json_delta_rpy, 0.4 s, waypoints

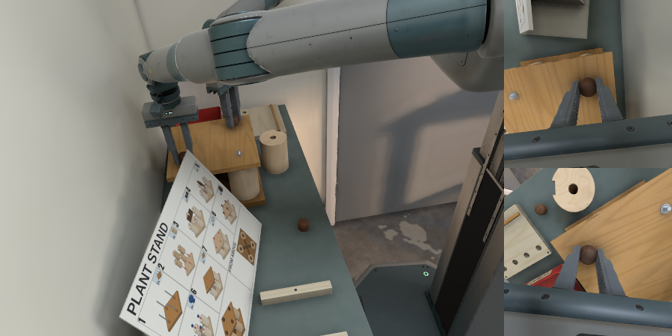R 571 -293 179, 0 0 -100, 52 86 0, 28. L 697 -125 180, 0 0 -100, 99 12 0, 29. Base. Camera 434 669 768, 8 -77 -63, -99 -1 -12

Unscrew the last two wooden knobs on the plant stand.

{"right": {"position": {"x": -1.3, "y": 1.1, "z": -0.4}, "rotation": {"roll": 0.1, "pitch": 0.0, "yaw": 17.8}, "grip": 0.00}, "left": {"position": {"x": 0.3, "y": -1.0, "z": -0.8}, "rotation": {"roll": 0.1, "pitch": 0.1, "yaw": 17.9}, "grip": 0.00}, "base": {"forward": -0.1, "left": 0.2, "turn_left": 0.0}}
